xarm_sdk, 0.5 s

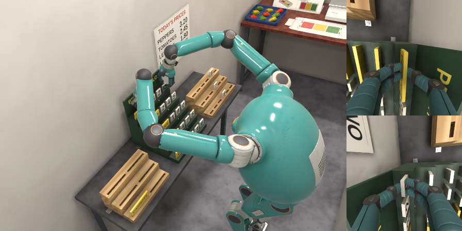R 620 -64 233, 29 -2 -96, -96 2 -29, 4, tips 0 -11 146, 12 9 146, -12 10 146. L 621 158 234, 29 -2 -96, 96 -2 29, 3, tips 0 10 145, 12 -10 146, -12 -10 146. Base. Camera -150 945 1191, 43 -59 -68, -85 -53 -7
right.set_servo_cartesian([620.1, -63.9, 233.0, -163.2, -0.7, -91.3])
right.set_gripper_position(25)
right.move_thumb(0.0, -11.4, 145.5)
right.move_index(11.5, 9.2, 146.1)
right.move_middle(-11.5, 9.5, 145.7)
left.set_servo_cartesian([620.6, 158.4, 233.5, 163.3, 0.9, 88.8])
left.set_gripper_position(22)
left.move_thumb(0.0, 10.5, 145.5)
left.move_index(11.5, -10.0, 145.6)
left.move_middle(-11.5, -9.7, 146.2)
base.move(0.0, 0.0, 0.0)

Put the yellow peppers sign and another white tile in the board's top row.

right.set_gripper_position(58)
right.move_thumb(0.0, -14.6, 145.8)
right.move_index(11.5, 12.4, 146.3)
right.move_middle(-11.5, 12.6, 145.6)
left.set_servo_cartesian([621.7, 158.7, 233.6, 163.3, 0.9, 88.9])
left.set_gripper_position(55)
left.move_thumb(0.0, 14.0, 145.4)
left.move_index(11.5, -13.0, 145.7)
left.move_middle(-11.5, -12.6, 146.4)
base.move(0.1, 0.0, 0.0)
